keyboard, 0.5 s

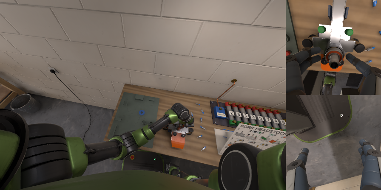R 204 1189 -86, 3 100 8, 37 -9 92, 126, tips 0 -75 146, 12 74 147, -12 74 147. L 276 786 235, 0 100 0, 98 0 -20, 60, tips 0 39 138, 12 -38 139, -12 -38 138. Base. Camera 1726, 0 84 54, 100 0 0

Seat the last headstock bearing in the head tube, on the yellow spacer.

L> r10 w1 x1
